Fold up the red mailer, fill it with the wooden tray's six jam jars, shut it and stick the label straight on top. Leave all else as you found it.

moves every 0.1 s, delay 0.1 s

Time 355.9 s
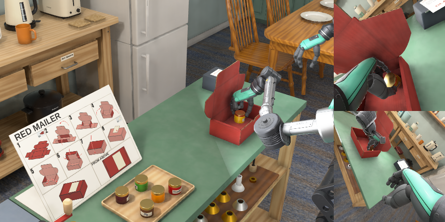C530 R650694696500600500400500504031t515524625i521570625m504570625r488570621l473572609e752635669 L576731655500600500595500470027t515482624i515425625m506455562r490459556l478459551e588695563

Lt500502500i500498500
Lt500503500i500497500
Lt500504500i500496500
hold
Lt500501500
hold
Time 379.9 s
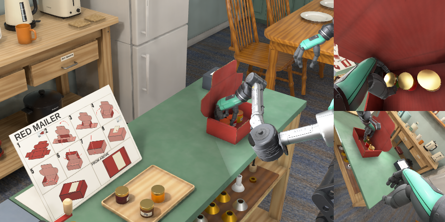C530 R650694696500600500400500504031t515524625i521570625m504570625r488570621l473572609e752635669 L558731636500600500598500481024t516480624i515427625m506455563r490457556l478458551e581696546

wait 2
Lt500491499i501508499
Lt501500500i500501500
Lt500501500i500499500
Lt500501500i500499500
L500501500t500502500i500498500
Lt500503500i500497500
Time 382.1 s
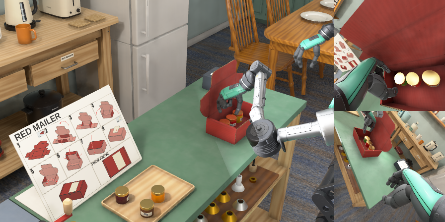C530 R650693696500600500400500504031t515524625i521570625m504570625r488570621l473572609e752635669 L561714632500600500598501481031t516485624i515422625m506456568r490459561l478460554e578690544

Lm500500506r500500503
L500500500r500500502l500500503
Lr500500502l500500502
L497498492500503500500t500506500i500494500r500500502
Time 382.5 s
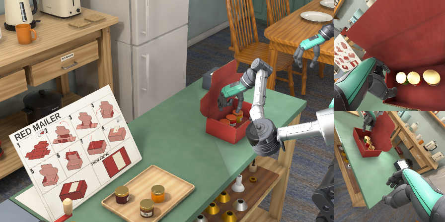C530 R650694696500600500400500504031t515524625i521570625m504570625r488570621l473572609e752635669 L561714632500600500598500481031t515485624i515422625m506456574r490459564l478460558e577690545

L490495480500510500500r500500502
L484493470500514500500l501500501
L482492467500515500500
L482493467500516499500
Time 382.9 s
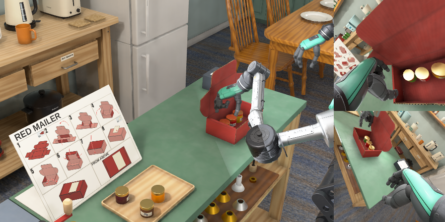C530 R650693696500600500400500504031t515524625i521570625m504570625r488570621l473572609e752635669 L555712621499600500593501464040t515491624i515416625m506456574r490459566l479460559e575689530

L482493468500516499500l500501501
L482493467500514500500
L481494466500511500500e503488458
L478496464e505487461
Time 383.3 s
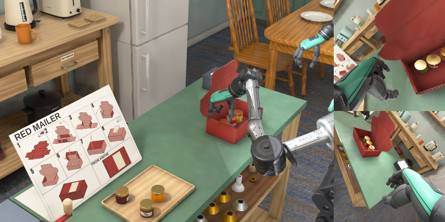C530 R650694696500600500400500504031t515524625i521570625m504570625r488570621l473572609e752635669 L548709607499600500584500445040t515491624i515416625m506456574r490459566l479461560e576685511

L473497462500497499500e507488465
L471499459500491500500
L469501457500487500500
L468502457500485500500
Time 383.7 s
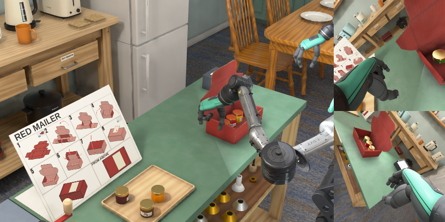C530 R650694696500600500400500504031t515524625i521570625m504570625r488570621l473572609e752635669 L536708589500600500589500454040t515491624i515416625m506456574r490459566l479461560e580680497

L467502457500484500500
L467502457500483500500
L467502457500483500500
L468502456499484500500
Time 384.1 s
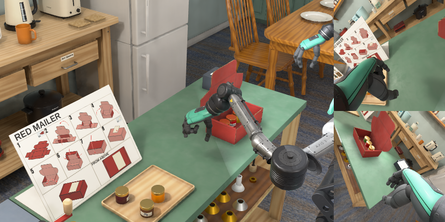C530 R650694696500600500400500504031t515524625i521570625m504570625r488570621l473572609e752635669 L522709570500600500597500477040t515491624i515416625m506456574r490459566l479461560e584677488

L468502456499484500500
L467502457500484501500
L467502457500484501500
L469502458500485501500
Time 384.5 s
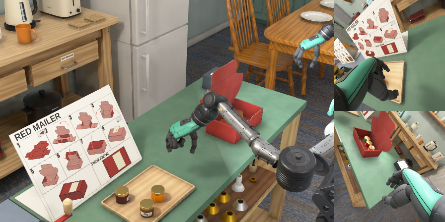C530 R650693696500600500400500504031t515524625i521570625m504570625r488570621l473572609e752635669 L509710551500600500600500500040t515491624i515416625m506456574r490459566l479461560e586674484

L471503460500486500500e501495497
L474507464499489500500e500496498
L478510470499493501500
L482513476500496501500
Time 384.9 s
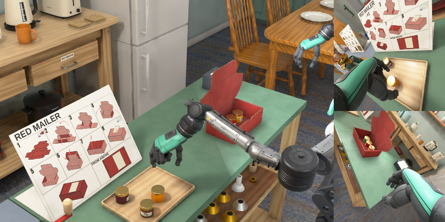C530 R650694696500600500400500504031t515524625i521570625m504570625r488570621l473572609e752635669 L498713536500600500599500516040t515491624i515416625m506456574r490459566l479461560e587673483

L485514479
L490512485
L496506493
hold
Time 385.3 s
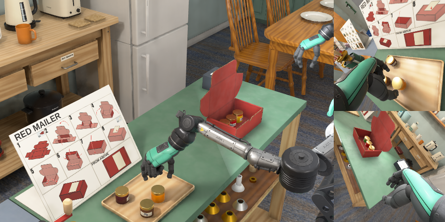C530 R650693696500600500400500504031t515524625i521570625m504570625r488570621l473572609e752635669 L494718529500600500598500518040t515491624i515416625m506456574r490459566l479461560e588673482

hold
L500500500
hold
L500505500t500498500i500503500
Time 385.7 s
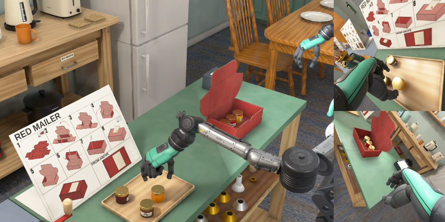C530 R650694696500600500400500504031t515524625i521570625m504570625r488570621l473572609e752635669 L493718529499600500598500517040t515491624i515416625m506456574r490459566l479461560e588673482

L501513500t500493500i501508500m500500499r500500499l500499499
L501519500t500498500i500502500m500500501r500501500
L501521500i500498500
L500520500r500500501l500500501
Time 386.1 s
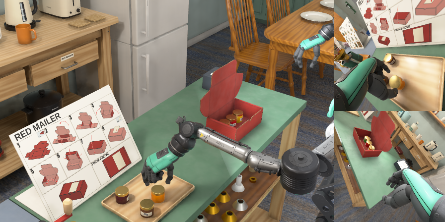C530 R650694696500600500400500504031t515524625i521570625m504570625r488570621l473572609e752635669 L494725529499600500598501517035t515488624i515419625m506456574r490460566l478460559e588675482

L500519499
L500513500
L500506500
hold
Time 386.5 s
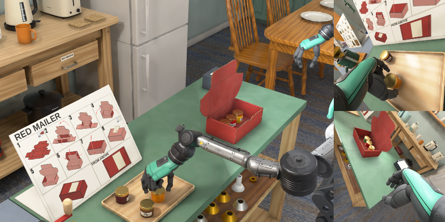C530 R650693696500600500400500504031t515524625i521570625m504570625r488570621l473572609e752635669 L494731529499600500598500517037t515489624i515417625m506456575r490460566l478461560e588676483

hold
Lt500497500i500503500
Lt500491500i500509500
Lt500488500i500512500
Lt500499500i500502500
Lt500497499i500503499m500500499r500500499l501500499
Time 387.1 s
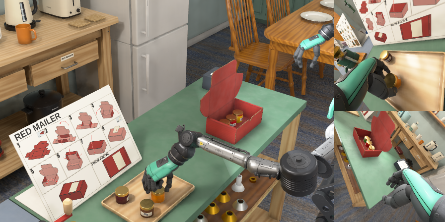C530 R650694696500600500400500504031t515524625i521570625m504570625r488570621l473572609e752635669 L494731529499600500598501517026t515482624i515425625m506456575r490460566l478461560e588676483

Lt500491498i501509498m500500497r500500497l501500497
Lt501482497i502517497
Lm500500497r500500497l501500497
Lt501483497i502516497m500500497r500500497l501500498
Li502517497m500500497r500500497l500500498
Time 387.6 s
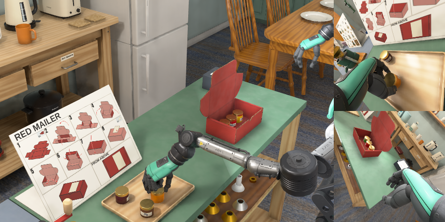C530 R650693696500600500400500504031t515524625i521570625m504570625r488570621l473572609e752635669 L494731529499600500598501517023t515479624i516427625m506456570r490460562l479460556e588676483

Lm500500497r500500497l500500498
Lm500500497r500500497l500500498
L501498500
L501487501m500500497r500499497l500499498
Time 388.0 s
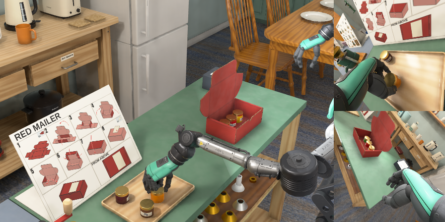C530 R650694696500600500400500504031t515524625i521570625m504570625r488570621l473572609e752635669 L494731529499600500598501517023t515480624i516427626m506456567r491460559l479460554e588676483

L501475502
L502468503m500500497l500499498
L504467505m500499498r499499499
L507470509500502499500
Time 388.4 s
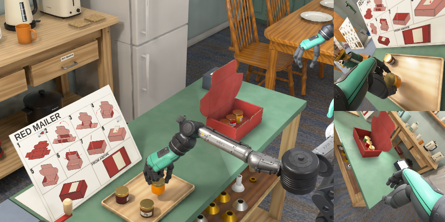C530 R650693696500600500400500504031t515524625i521570625m504570625r488570621l473572609e752635669 L495719530499600500598501518023t515480624i516427626m506456563r490459557l479459551e588674482

L510474514500504499500
L515481521499508500500t502483497r500498499l500499499
L520487527500512500500t502481496i501518495
L524493532500516500500
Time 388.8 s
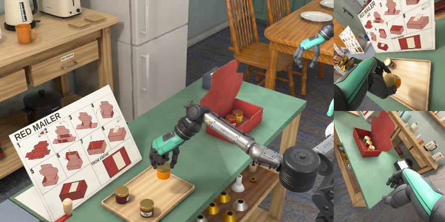C530 R650694696500600500400500504031t515524625i521570625m504570625r488570621l473572609e752635669 L502710541500600500600500504023t515479624i515428625m506455563r490457556l478458551e588672482

L526497535500518500500
L527498537500518499500e500498500
L527498537500518499500
L527498536501518500500
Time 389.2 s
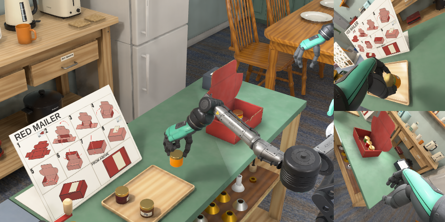C530 R650693696500600500400500504031t515524625i521570625m504570625r488570621l473572609e752635669 L511709554499600499598500480023t515479624i514428625m506455563r490457556l478458550e588672482

L528499536501518500500
L528498536500519499500
L527498537500519499500
L527498537500518500500
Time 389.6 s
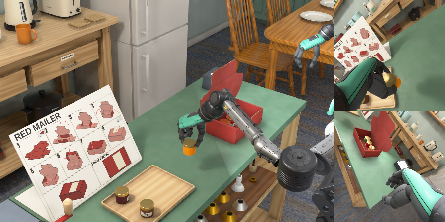C530 R650694696500600500400500504031t515524625i521570625m504570625r488570621l473572609e752635669 L524709572500600499587500451023t515479624i514428625m506455563r490457556l478458550e586674485

L527498537501518500500
L527498536501518499500
L527498536500518499500
L528498536500518500500
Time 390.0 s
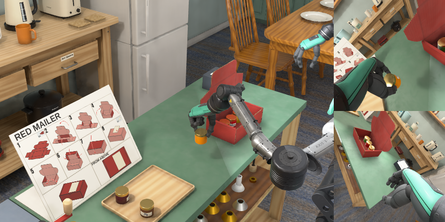C530 R650693696500600500400500504031t515524625i521570625m504570625r488570621l473572609e752635669 L534708586500600499573500432023t515479624i514428625m506455563r490457556l478458550e582679492

L527498537501518500500e491507521
L528499537501518500500
L528499537500517500500
L529500537500516500500
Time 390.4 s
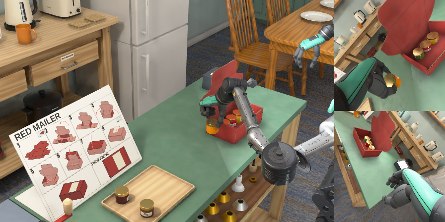C530 R650694696500600500400500504031t515524625i521570625m504570625r488570621l473572609e752635669 L546708603499600500553500415023t515479624i514428625m506455563r490457556l478458550e578682502

L530501537500515500500t500481496
L531502538501514500500
L531502538501514500500
L532502538500514500500
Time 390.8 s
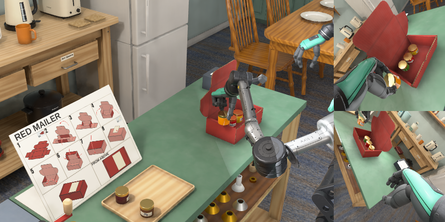C530 R650693696500600500400500504031t515524625i521570625m504570625r488570621l473572609e752635669 L560709621499600500531500405023t515479624i514428625m506455563r490457556l478458550e576686516

L532502538500513500500e497503535
L532502539501513500500e499502535
L532503538501513499500
L530505535500513500500
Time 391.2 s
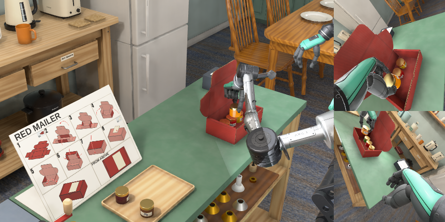C530 R650693696500600500400500504031t515524625i521570625m504570625r488570621l473572609e752635669 L572710636500600500514500401023t515479624i514428625m506455563r490457556l478458550e575688532

L527508532500513500500
L523514526501512500500
L519518520501510500500
L511513510501506500500
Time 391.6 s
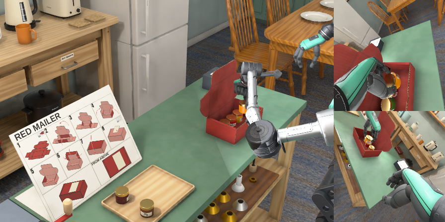C530 R650694696500600500400500504031t515524625i521570625m504570625r488570621l473572609e752635669 L582716648500600499497499400023t515479624i514428625m506455563r490457556l478458550e577690543

hold
hold
hold
hold
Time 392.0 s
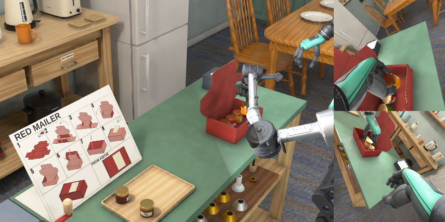C530 R650693696500600500400500504031t515524625i521570625m504570625r488570621l473572609e752635669 L582717649500600500495500400023t515479624i514428625m506455563r490457556l478458550e578691543

hold
L501511500
L501522499
L501525499
L501521499
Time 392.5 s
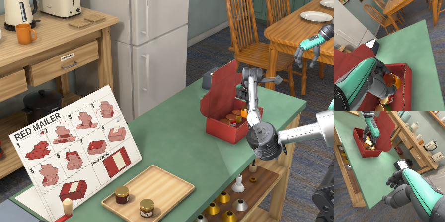C530 R650694696500600500400500504031t515524625i521570625m504570625r488570621l473572609e752635669 L583724649500600500495500400023t514479624i514428625m506455563r490457556l478458550e579694542

L501517499
L501513499
L500509500
L500506500
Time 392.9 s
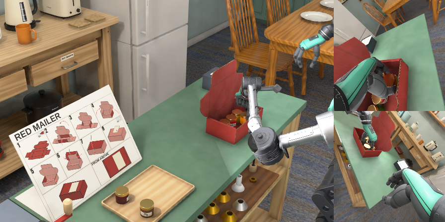C530 R650694696500600500400500504031t515524625i521570625m504570625r488570621l473572609e752635669 L583731648500600500495500400023t514479624i514428625m506455563r490457556l478458550e580696541

L500503500
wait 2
Lt500491498i501509498
Lt500501500i500501500
Li500499500
Lt500501500i500499500
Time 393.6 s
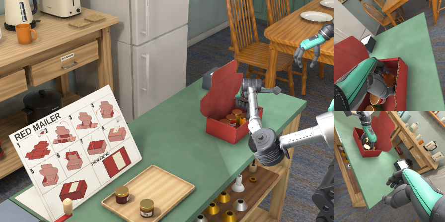C530 R651694696500600500400500504031t515524625i521570625m504570625r488570621l473572609e752635669 L583732649499600500495500400025t514481624i514427625m506455563r490457556l478458550e580697541

Lt500501500i500498500
Lt500502500i500498500
Lt500505500i500495500m500501504r500502504l500501503
Lt501504500i501496500m500500506r500501504
Lt501502500m500500506r500502507l501502506
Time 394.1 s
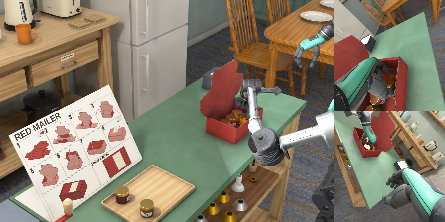C530 R650694696500600500400500504031t515524625i521570625m504570625r488570621l473572609e752635669 L583732648499600500495500400030t514485624i514423625m506456565r490458558l478459552e580697541

Lm500500506l500501503
Lm500501505r500500503
Lr500500502l500500502
L500494500r500500502
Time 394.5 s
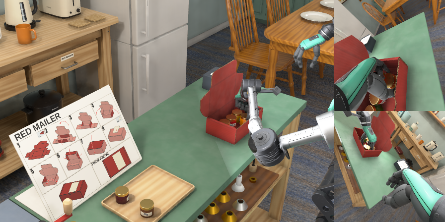C530 R650694696500600500400500504031t515524625i521570625m504570625r488570621l473572609e752635669 L583732648500600500495500400032t515486624i515421625m506456573r490459563l478460556e580697541

L500482500m500500501
L499467498r500500502l501500502e492485502
L497455495
L496460494
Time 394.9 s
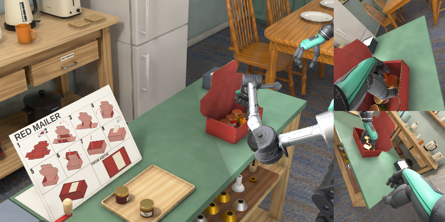C530 R650694696500600500400500504031t515524625i521570625m504570625r488570621l473572609e752635669 L583722648499600500495500400032t515486624i515421625m506456574r490459566l479460559e578691541

L498479497l500501501
hold
hold
hold
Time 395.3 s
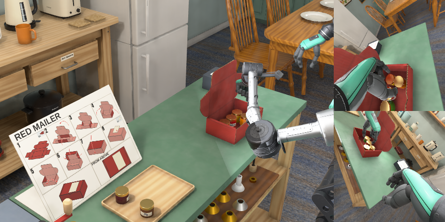C530 R650694696500600500400500504031t515524625i521570625m504570625r488570621l473572609e752635669 L582714647500600500495500400032t515486624i515421625m506456574r490459566l479461560e577689542

L486497483500494500500t500505500i500494500
L472494467500487500500
L466494459500484500500
L467495459500484500500i500499500
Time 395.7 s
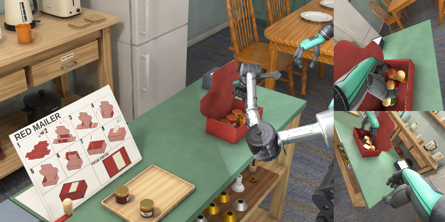C530 R650693696500600500400500504031t515524625i521570625m504570625r488570621l473572609e752635669 L573712636499600501510501401039t515490624i515416625m506456574r490459566l479461560e575689530

L468494460499485500500
L468494461499485500500
L467494461499485500500e501489464
L467494460499485500500
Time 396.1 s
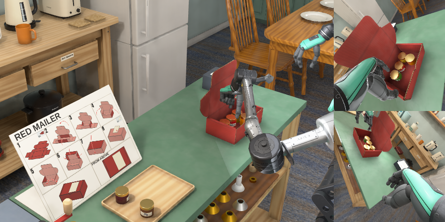C530 R650694696500600500400500504031t515524625i521570625m504570625r488570621l473572609e752635669 L561710620499600500530500404040t515491624i515416625m506456574r490459566l479461560e576686514

L468494460500484500500
L469496461500484500500
L470497461499484500500
L471499462499483500500
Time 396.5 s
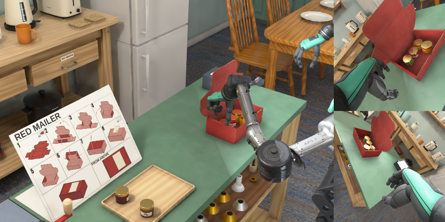C530 R650693696500600500400500504031t515524625i521570625m504570625r488570621l473572609e752635669 L547708603499600500551501414040t515491624i515416625m506456574r490459566l479461560e579682501

L472500462500482500500
L473501462500482500500
L474501462500483500500
L474502462499483500500
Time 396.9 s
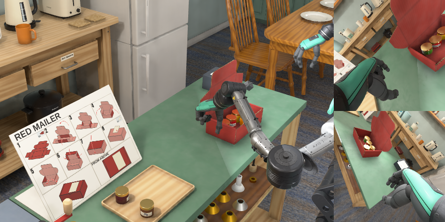C530 R650694696500600500400500504031t515524625i521570625m504570625r488570621l473572609e752635669 L536708586500600501572501430040t515491624i515416625m506456574r490459566l479461560e583678490

L473501462499482500500
L473501462500482500500
L473501462500482500500
L473501462499482501500
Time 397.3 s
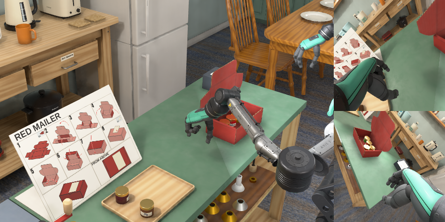C530 R650694696500600500400500504031t515524625i521570625m504570625r488570621l473572609e752635669 L525709570500600501587500451040t515491624i515416625m506456574r490459566l479461560e587673483

L474501462499482500500
L474501462500482500500
L473501462500482500500
L473501462499482501500e503492495
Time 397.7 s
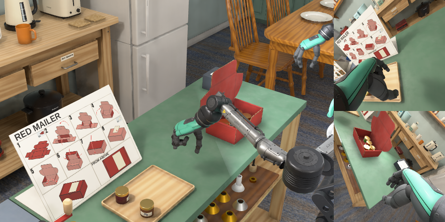C530 R650694696500600500400500504031t515524625i521570625m504570625r488570621l473572609e752635669 L514710553500600501597500476040t515491624i515416625m506456574r490459566l479461560e590670479

L473501462499482501500
L473501462500482501500
L474502462500483500500
L474501462499483500500
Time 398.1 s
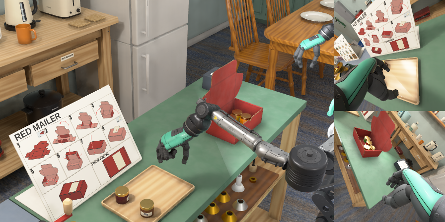C530 R650694696500600500400500504031t515524625i521570625m504570625r488570621l473572609e752635669 L501710534500600501600500506040t515491624i515416625m506456574r490459566l479461560e590669479

L474502464499484500500
L476505467500486500500
L479508471500490501500
L482511476499494501500
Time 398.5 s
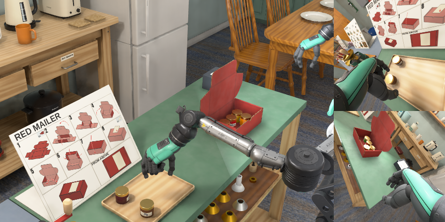C530 R650693696500600500400500504031t515524625i521570625m504570625r488570621l473572609e752635669 L492712521500600501597499524040t515491624i515416625m506456574r490459566l479461560e588671481

L485514479
L487515482
L492510489
L497503496
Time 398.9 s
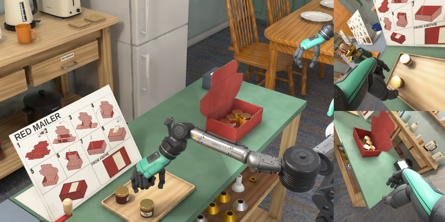C530 R650693696500600500400500504031t515524625i521570625m504570625r488570621l473572609e752635669 L486718512500600500596500528040t515491624i515416625m506456574r490459566l479461560e587673482

hold
hold
hold
L500508500t500498500i500502500
